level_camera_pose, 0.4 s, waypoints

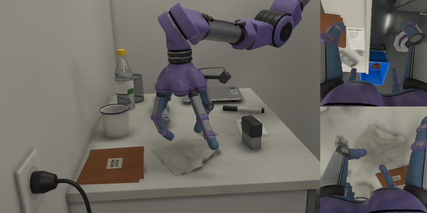R 41 352 846, 1 100 0, -91 1 -42, 61, tips 0 -40 179, 142 0 162, 0 40 179, -144 0 159. L 543 221 403, 0 100 0, -77 0 64, 195, tips 0 110 179, 110 0 179, 0 -110 179, -110 0 179. Camera 408, -2 32 95, 100 6 0
R510588462501600500409501458061t500500500i500500500m500500500r500500500 L636555351500600500423500564195t500500500i500500500m500500500r500500500

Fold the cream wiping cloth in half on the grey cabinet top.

R509588462501600500415501448062i504500496m500501500r498500498
